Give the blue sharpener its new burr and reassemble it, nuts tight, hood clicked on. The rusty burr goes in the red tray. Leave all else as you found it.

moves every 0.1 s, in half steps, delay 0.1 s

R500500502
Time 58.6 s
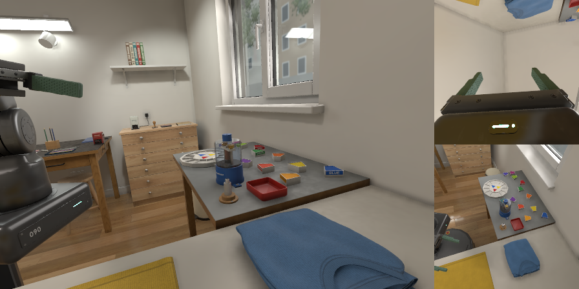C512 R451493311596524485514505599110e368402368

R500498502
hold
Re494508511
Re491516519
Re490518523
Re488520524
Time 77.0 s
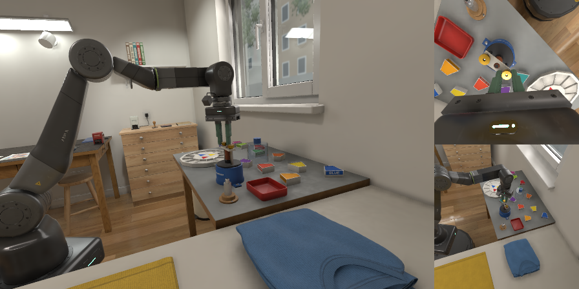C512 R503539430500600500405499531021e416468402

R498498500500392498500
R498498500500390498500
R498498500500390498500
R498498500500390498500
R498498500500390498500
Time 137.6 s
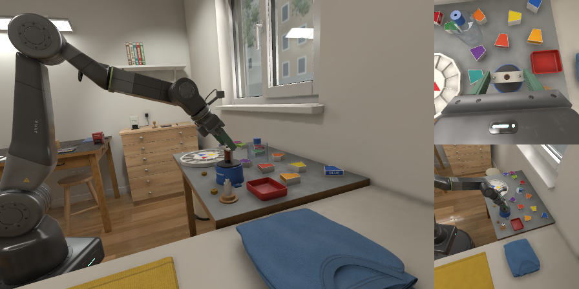C512 R507540424555581521536500407073e393456390

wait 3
R498486498
R496474497
R488468496
R473472492
R442492482500498500500
R425518476502496500500
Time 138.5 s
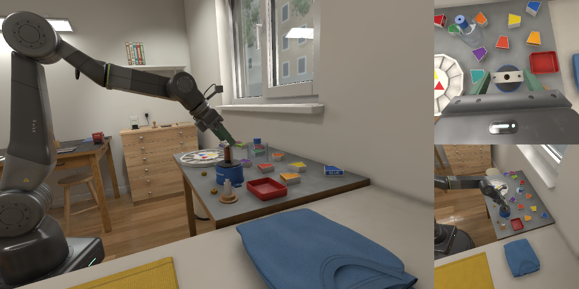C512 R504535423555581521536500407073e386454386

R427556476500494500500
R438584480500494500500
R459594489500494500500
R477590494
R488570496500498502500
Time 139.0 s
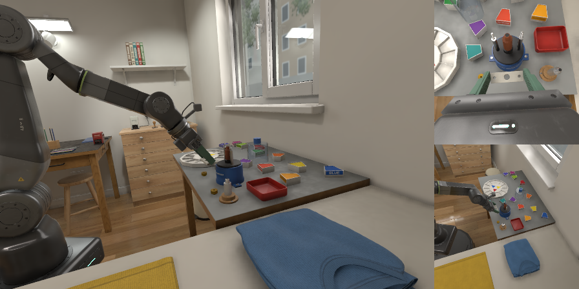C512 R488554418554581524540500409073e384453386

R496546497500498500500
R498522500
hold
hold
hold
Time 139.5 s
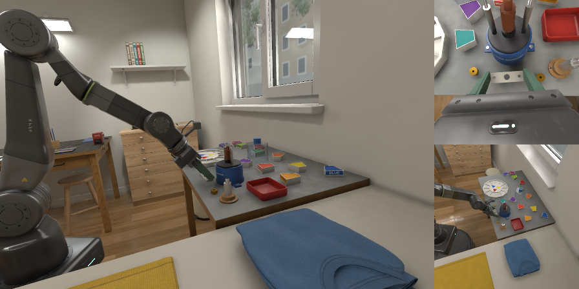C512 R487563418554581524541500409073e388454387

hold
R500510498
R500520498
R498522500
R498518500
R498514500
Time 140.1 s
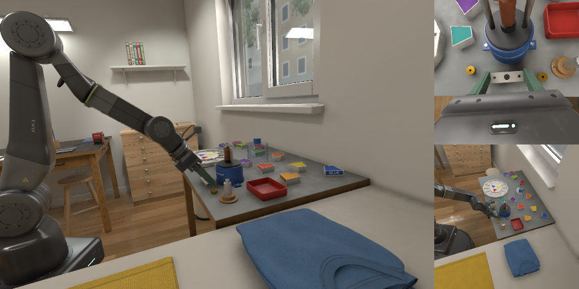C512 R487567418554581524541500409073e391455389

R500512498500500502517
R500506498
hold
hold
hold
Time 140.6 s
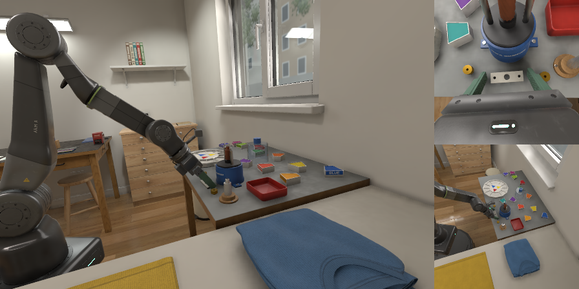C512 R487569418553581524541500409090e392456390

hold
R498478500
R500454500
R510428502500502500500
R521408506500504500460
R537398510500504500460
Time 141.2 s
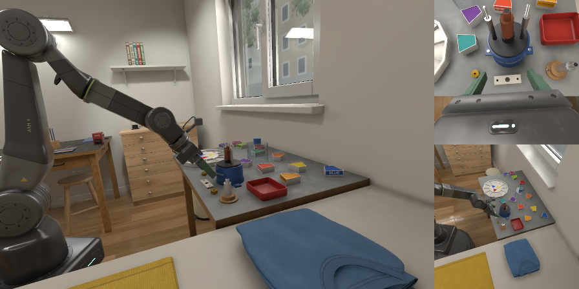C512 R490554418554581523540500408090e385453386

R550400514500506500460
R562414518500506500500
R566430519500504498460
R554458515500502498460
R537482510500502500471
